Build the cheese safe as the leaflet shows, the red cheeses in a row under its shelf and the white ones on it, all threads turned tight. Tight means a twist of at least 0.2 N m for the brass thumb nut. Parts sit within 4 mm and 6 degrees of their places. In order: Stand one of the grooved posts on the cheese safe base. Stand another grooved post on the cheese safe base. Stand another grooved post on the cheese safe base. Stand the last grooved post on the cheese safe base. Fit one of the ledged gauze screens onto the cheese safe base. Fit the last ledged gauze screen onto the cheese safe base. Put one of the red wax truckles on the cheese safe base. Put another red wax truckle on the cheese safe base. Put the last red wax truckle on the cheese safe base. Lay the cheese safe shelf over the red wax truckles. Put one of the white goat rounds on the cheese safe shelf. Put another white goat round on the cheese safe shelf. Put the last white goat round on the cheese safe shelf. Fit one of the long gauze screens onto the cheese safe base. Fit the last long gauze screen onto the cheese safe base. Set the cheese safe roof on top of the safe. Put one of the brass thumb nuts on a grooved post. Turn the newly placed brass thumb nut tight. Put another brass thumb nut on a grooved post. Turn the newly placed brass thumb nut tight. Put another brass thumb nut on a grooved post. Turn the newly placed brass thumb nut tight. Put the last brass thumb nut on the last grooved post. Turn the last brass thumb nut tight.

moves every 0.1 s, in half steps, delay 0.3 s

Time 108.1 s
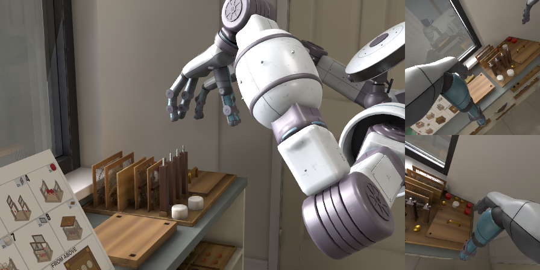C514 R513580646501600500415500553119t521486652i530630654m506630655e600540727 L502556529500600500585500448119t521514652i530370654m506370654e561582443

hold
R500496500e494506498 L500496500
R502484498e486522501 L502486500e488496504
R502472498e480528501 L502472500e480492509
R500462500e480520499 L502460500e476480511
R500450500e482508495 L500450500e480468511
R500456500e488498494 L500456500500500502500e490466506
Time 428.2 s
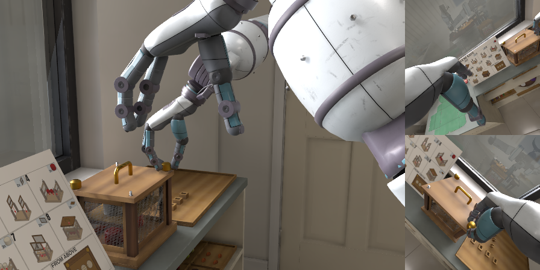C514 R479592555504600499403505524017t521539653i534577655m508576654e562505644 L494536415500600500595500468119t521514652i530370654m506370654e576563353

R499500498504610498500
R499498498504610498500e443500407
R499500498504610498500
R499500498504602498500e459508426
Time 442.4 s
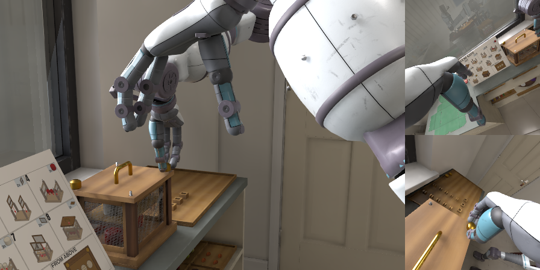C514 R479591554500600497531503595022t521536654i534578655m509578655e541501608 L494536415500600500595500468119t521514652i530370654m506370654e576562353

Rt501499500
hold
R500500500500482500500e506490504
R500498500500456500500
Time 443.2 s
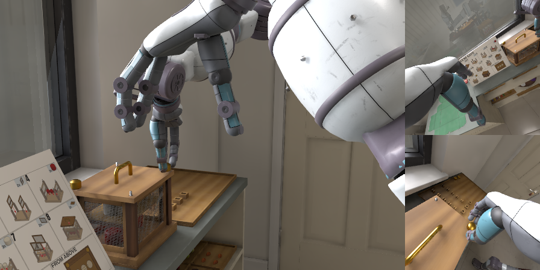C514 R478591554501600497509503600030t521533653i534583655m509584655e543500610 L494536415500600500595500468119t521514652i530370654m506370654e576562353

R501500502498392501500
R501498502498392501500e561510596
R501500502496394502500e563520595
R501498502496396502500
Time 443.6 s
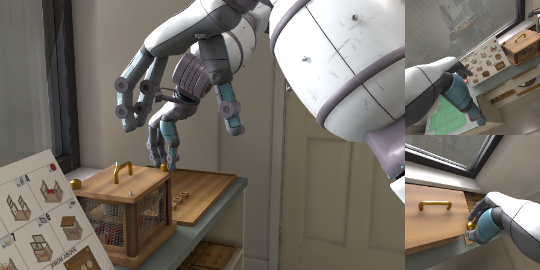C514 R479591554504600499437503578030t521533653i534583655m509584655e551496623 L494536415500600500595500468119t521514652i530370654m506370654e576562353

R499500503496404502500e553532578
R499500503496416502500e543516554
R499498503496426502500
R498498501496430502500e523530536
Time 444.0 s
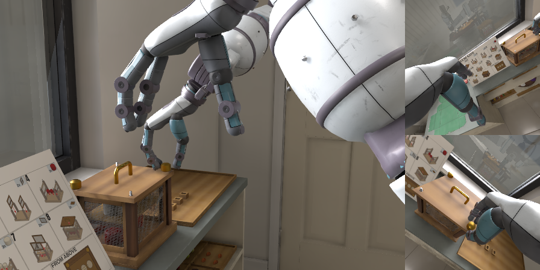C514 R479591554505600502401505512030t521533653i534583655m509584655e563500641 L494536415500600500595500468119t521514652i530370654m506370654e576562353

R498502501497434499500
R496500502497438499500
R498500501497438499500e498568527
R498502501497436499500e486602525
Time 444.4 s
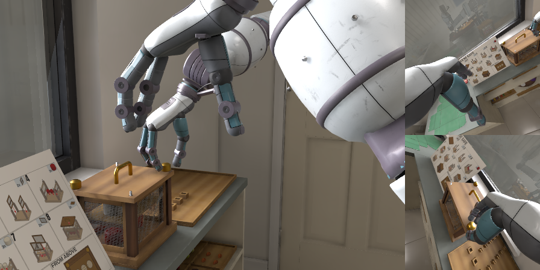C514 R479591554503600504410505457030t521533653i534583655m509584655e570504651 L494536415500600500595500468119t521514652i530370654m506370654e576562353

R498502501497432499500
R499502503497430497500
R498500501499424498500
R499500498499418498500
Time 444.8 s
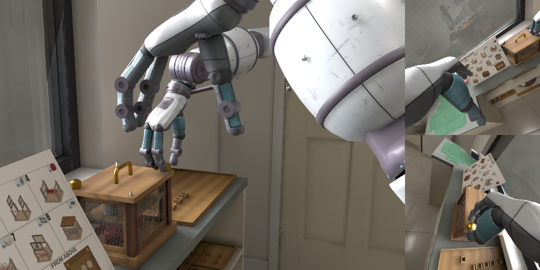C514 R479591554502600504439505421030t521533653i534583655m509584655e569518656 L494536415500600500595500468119t521514652i530370654m506370654e576562353

R498500496499412498500e444548454
R499502498501402497500
R499502498501400497500t500504500i500496500m500496500e430522425
R498504496501414497500t500506500i500494500m500494500
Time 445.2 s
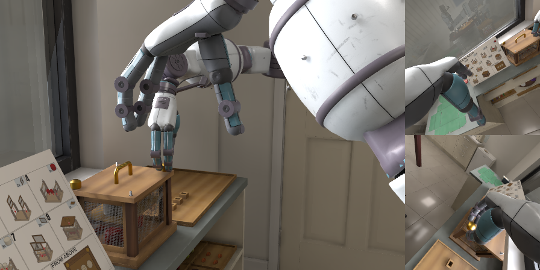C514 R479591555500600504493504400030t521533653i534583655m509584655e562534654 L494536415500600500595500468119t521514652i530370654m506370654e576562353

R498502496501436497500t500506500i500494500
R501504497503468497500t500505500i500494500m500494500
R502502499503500497500t500500499i500499500m500494500e495494493
R501502502502536499500t500502499i500498499m500499499e519488525
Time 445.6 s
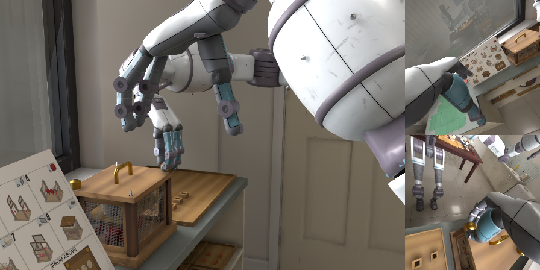C514 R478591554498600502560503420021t522538654i534579655m509579655e548541638 L494536415500600500595500468119t521514652i530370654m506370654e576562353

R502502504500564500500t500506499i499497499m500499499
R502498504500588500500t501510498i499495499m500498498e558482567
R501500502500600500500t502512497i499494498m499496498
R502498499498598501500t502510497m499495498e564464562
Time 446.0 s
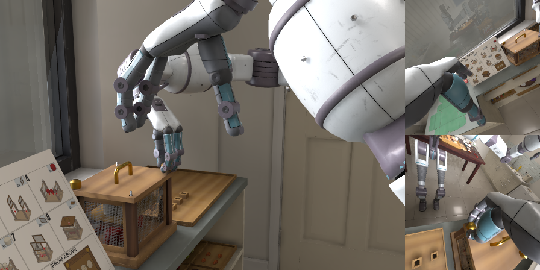C514 R478592554499600504548504413019t521537653i534577655m509576655e549540639 L494536415500600500595500468119t521514652i530370654m506370654e576562353

R502498499496592502500i499494498
R502498499496582502500e549444536
R502498499499574503500
R502498499499568503500
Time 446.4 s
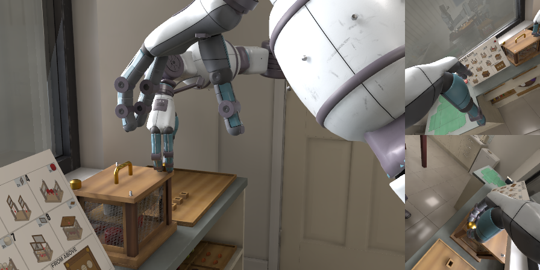C514 R479592555502600505473505404017t521539653i534577655m509576654e563532654 L494536415500600500595500468119t521514652i530370654m506370654e576562353

R502498499499568503500e522438502
R502498499498568501500
R501498497498566501500
R499498498501568502500
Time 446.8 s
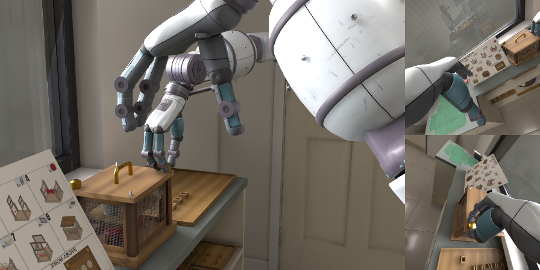C514 R479592555504600504428505431017t521539653i534577655m509576654e569519656 L494536415500600500595500468119t521514652i530370654m506370654e576562353

R499498498503570501500
R499500498501574502500
R500498500501580502500
R501498497502590499500e454470439
